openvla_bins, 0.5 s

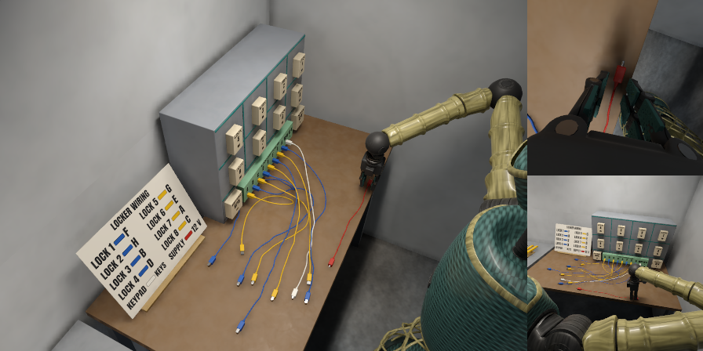R 431 25 1711, 6 62 78, 89 33 -33, 32. Base. Camera 1265, 0 -71 -71

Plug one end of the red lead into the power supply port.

128 136 137 128 128 128 73 128 128 128
